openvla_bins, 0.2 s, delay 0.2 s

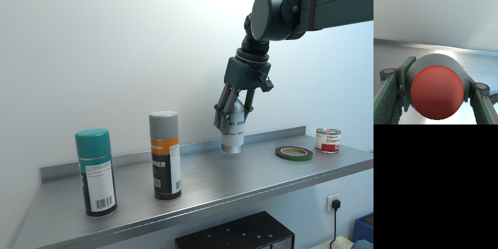R 147 -8 766, -15 82 55, 89 -14 44, 71. Camera 286, -3 -97 -22

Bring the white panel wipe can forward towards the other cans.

118 135 98 128 136 129 98
